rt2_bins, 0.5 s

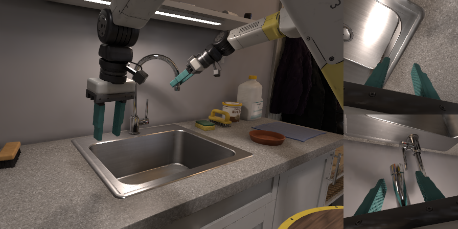R 892 -111 409, 64 41 -64, -54 84 0, 60. L 645 291 306, 20 5 -98, -24 97 0, 44. Camera 83 489 484, 79 -57 -21, -58 -82 3

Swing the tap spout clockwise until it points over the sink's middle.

0 128 128 128 127 128 128 215 128 128 128 128 128 128 152
